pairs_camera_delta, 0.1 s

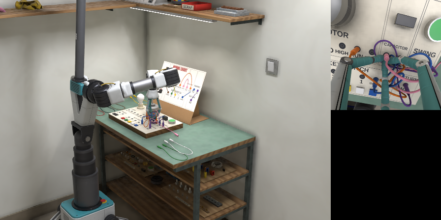R -84 55 2950, 0 94 34, 34 32 -88, 1, tips 0 -10 199, 2 8 197, -4 0 197. Base. Camera 1935, 0 -94 -34

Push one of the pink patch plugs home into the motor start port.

position x=+6 y=-11 z=-2 rotation rx=+0.1 ry=+0.2 rz=-0.2 grip=+14 thumb thumb_x=+0 thumb_y=-5 thumb_z=+1 index index_x=+11 index_y=+0 index_z=+2 middle middle_x=-9 middle_y=+8 middle_z=+2 | base forward=+0 left=+0 turn_left=+0.0
